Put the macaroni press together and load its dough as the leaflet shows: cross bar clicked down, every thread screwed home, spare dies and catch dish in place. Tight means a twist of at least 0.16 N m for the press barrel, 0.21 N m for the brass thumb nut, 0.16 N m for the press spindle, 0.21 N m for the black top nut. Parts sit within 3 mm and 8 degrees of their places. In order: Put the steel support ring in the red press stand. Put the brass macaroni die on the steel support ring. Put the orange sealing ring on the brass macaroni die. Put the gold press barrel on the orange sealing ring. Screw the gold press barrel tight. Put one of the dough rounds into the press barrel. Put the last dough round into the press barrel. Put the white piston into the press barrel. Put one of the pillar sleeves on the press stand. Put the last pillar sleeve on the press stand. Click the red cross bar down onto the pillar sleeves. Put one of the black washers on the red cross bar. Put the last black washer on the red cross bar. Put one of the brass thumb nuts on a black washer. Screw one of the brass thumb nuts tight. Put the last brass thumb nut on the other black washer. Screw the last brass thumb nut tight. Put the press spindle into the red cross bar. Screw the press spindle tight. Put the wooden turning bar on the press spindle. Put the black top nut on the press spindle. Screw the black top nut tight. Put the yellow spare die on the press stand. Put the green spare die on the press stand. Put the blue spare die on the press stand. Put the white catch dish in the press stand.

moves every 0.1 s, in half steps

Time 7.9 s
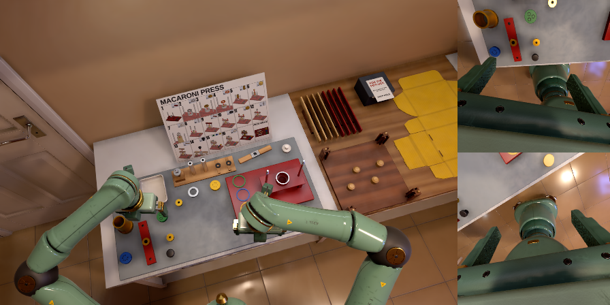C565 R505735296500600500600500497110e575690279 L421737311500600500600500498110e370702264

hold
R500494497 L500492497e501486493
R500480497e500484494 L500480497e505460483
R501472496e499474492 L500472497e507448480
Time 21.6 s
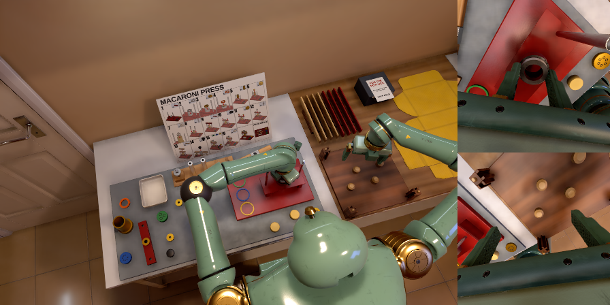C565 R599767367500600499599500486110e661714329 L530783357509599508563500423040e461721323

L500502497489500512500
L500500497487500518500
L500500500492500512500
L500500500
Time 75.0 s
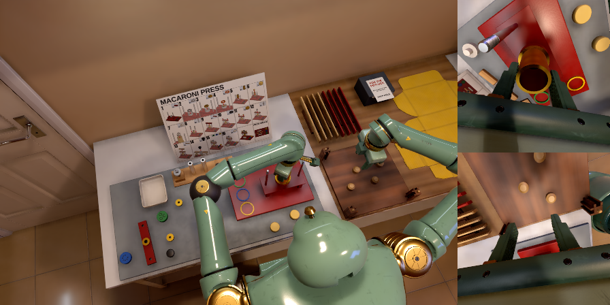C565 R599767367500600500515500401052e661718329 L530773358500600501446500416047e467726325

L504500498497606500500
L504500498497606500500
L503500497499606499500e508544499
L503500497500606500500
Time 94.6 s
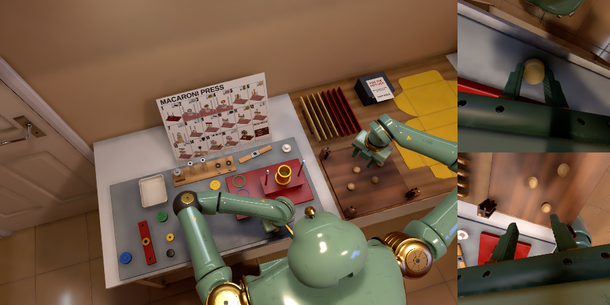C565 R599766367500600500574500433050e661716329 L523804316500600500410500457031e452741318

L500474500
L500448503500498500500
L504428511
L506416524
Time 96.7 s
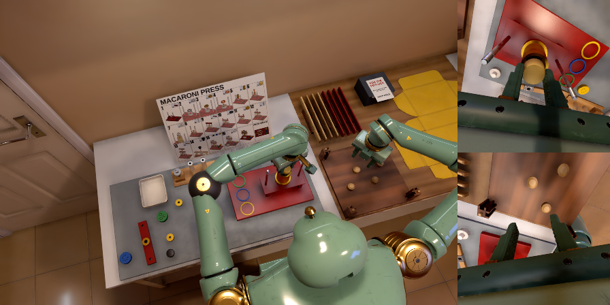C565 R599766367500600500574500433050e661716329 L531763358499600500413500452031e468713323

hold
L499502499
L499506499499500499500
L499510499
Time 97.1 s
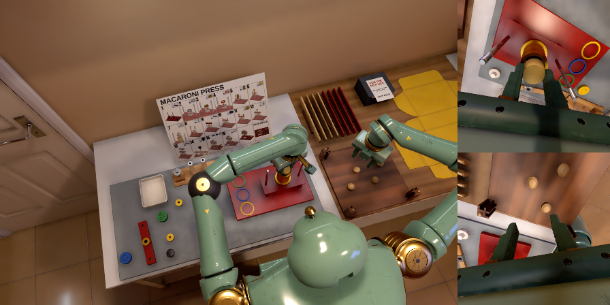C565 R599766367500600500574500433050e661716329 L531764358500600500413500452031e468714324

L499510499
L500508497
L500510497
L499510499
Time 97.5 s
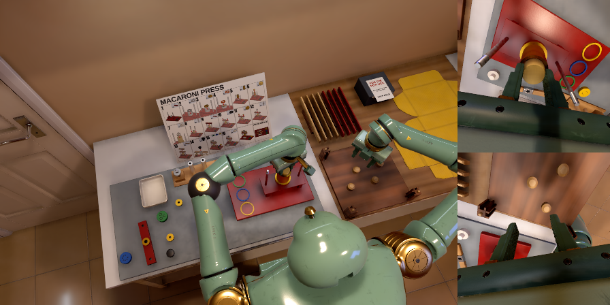C565 R599766367500600500574500433050e661716329 L530766357500600500413500452031e467716324

L500508500
hold
hold
hold
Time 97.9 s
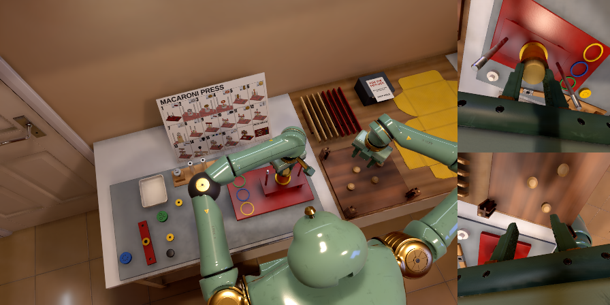C565 R599766367500600500574500433050e661716329 L530767358500600500413500452031e467717324

L499498499500500500515
hold
hold
hold
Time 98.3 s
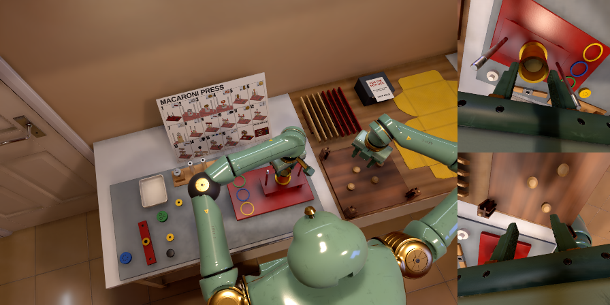C565 R599766367500600500574500433050e661716329 L530767357500600500413500452046e467716324

R489502504500502500481 L499488501500498500500
R471508514500506500500 L493468507500492500500
R451516526500512500500 L474460523500484500487
R430522534500520500500 L447466541500476500500
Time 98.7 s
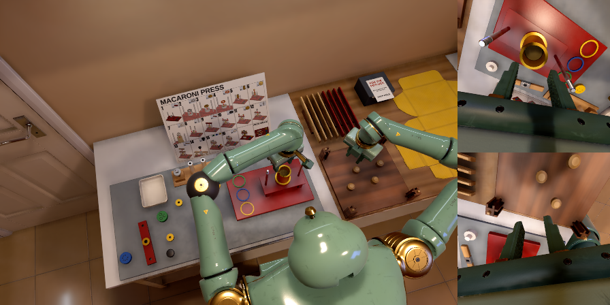C565 R591769371500600499569499428031e656715334 L526761361500600500417500444033e467713323

R420524539500524500500 L427478553500466500500
R418526542503526500500 L415490553500460500500
R418526542503530500500 L411498546500458500500
R418526542501532501500 L406504540501454501500
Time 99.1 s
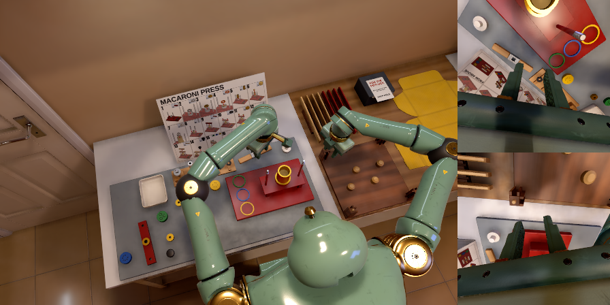C565 R572775380501600499552499415031e640716347 L507759373500600499438499421033e460711321

R418528542501532501500 L403510534501452501500
R418530542501530501500 L402514526500452500500
R418530542504530501500 L400516516500452500500
R418534542503530500500 L399516509501452501500
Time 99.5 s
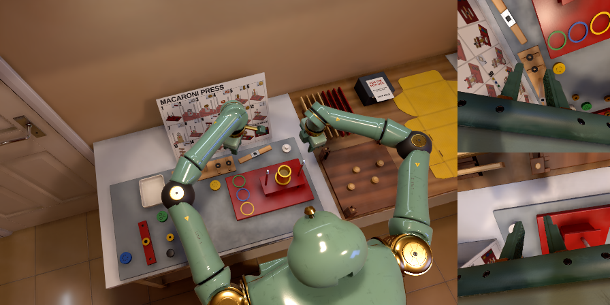C565 R554782389500600499531499405031e621720356 L485763378501600499472499404033e450713317

R423536539501526501500 L400520502501454501500
R431538535501522501500 L401524495500456500500
R448538529503518500500 L404526487500460500500
R468536517504512501500 L412528481501466501500
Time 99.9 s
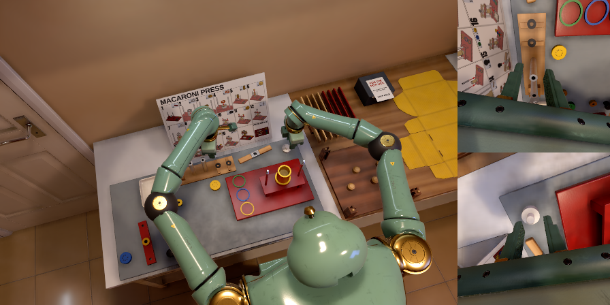C565 R540791396501600499515499401031e603726359 L463769376501600500504500400033e438715310

R486526507503506503500 L432530480500474503500
R496510502 L461532484499482501500
L481524491500490500500
L493510496
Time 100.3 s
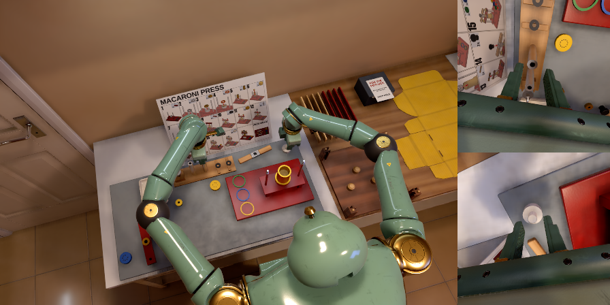C565 R539793397500600500514500401031e601728359 L455775374500600500516500401033e432719306

L499500499
hold
hold
hold
R500520500
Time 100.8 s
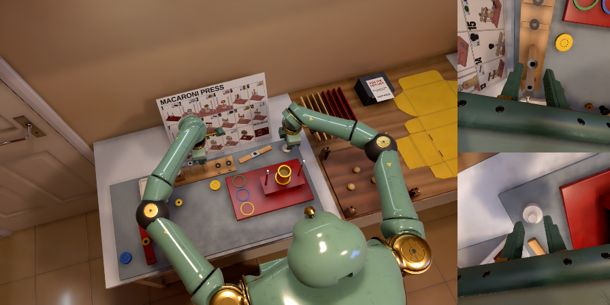C565 R539794397499600500514500401031e601728359 L455775374500600500516500401033e432719306

R499540501
R499542501
R499532501
R501518499
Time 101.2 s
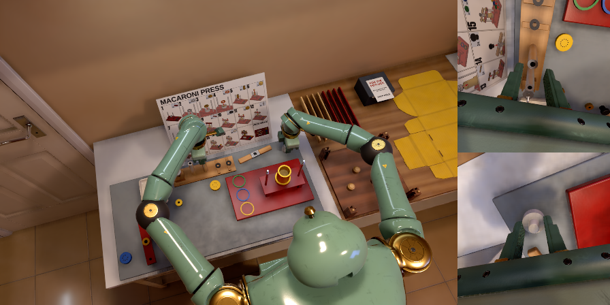C565 R539802398500600500514500401031e599733359 L455775374500600500516500401033e432719306

R501504499
hold
R499498499500500500469
hold
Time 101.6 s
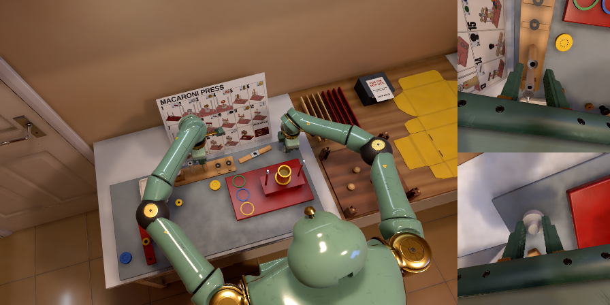C565 R539802398500600500514500401026e599734358 L455775374500600500516500401033e432719306

hold
hold
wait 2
R501474499
R501448496500498500500
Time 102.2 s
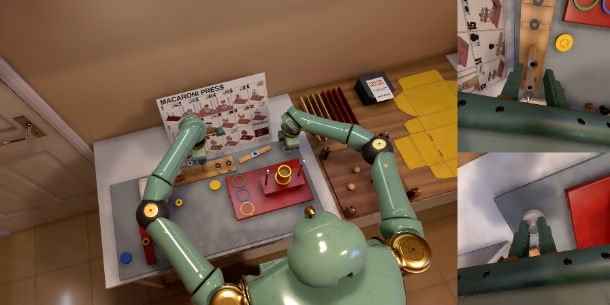C565 R539799398499600500514500401014e599733359 L455775374500600500516500401033e432719306

R499426486500492500500
R496414475500488500500
R492410464500486500500
R490412451497486500500
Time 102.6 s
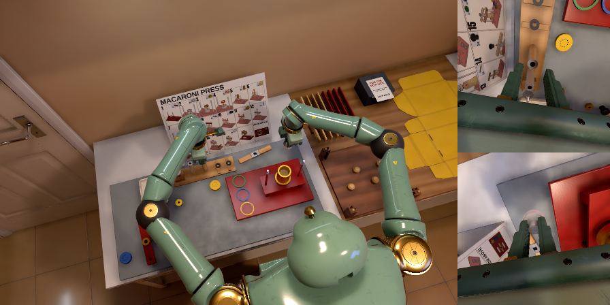C565 R537780391499600501523501403014e603722358 L455775374500600500516500401033e432719306

R489418443497484500500
R488422436499482499500
R487428430499482499500
R484432424500484500500
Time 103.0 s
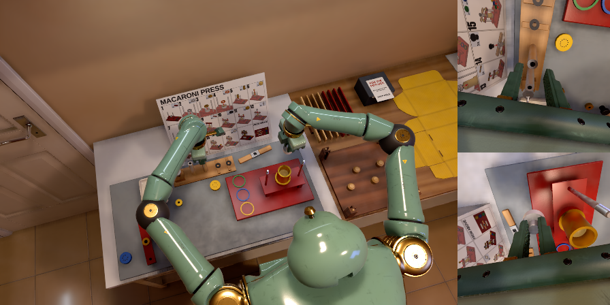C565 R535764377499600500536501407014e605711357 L455775374500600500516500401033e432719306

R484440419499484501500
R485450417497484500500
R486474426499488499500
R486500437499492499500
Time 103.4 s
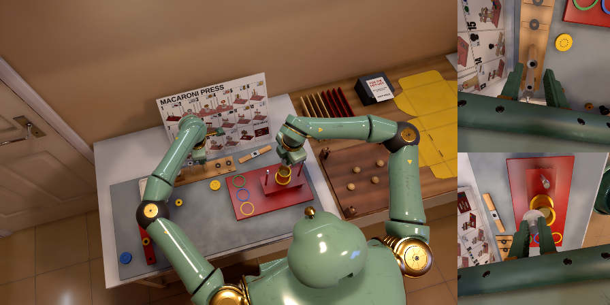C565 R531756360499600500545501411014e605705355 L455775374500600500516500401033e432719306

R492522461497494500500
R498532485499496501500
R501522496500498500500
hold
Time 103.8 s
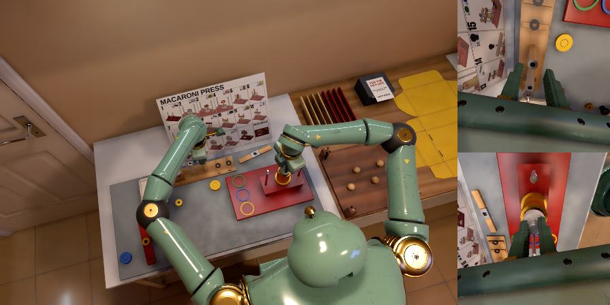C565 R531761357499600500547500412014e604707356 L455775374500600500516500401033e432719306

R500500497
hold
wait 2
R500500500
R500504500
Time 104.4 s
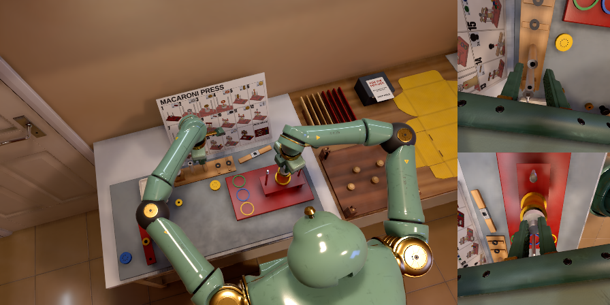C565 R531761357500600500547500412014e604708356 L455775374500600500516500401033e432719306

R500508500
R500510500
R499510499
R500510497
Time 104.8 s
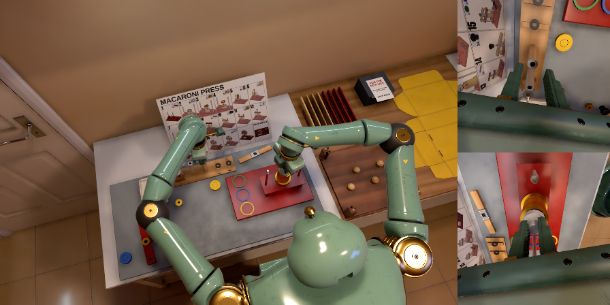C565 R531763357500600500547500412014e604709356 L455775374500600500516500401033e432719306

R500512497
R500512500
R500510500
R500508500
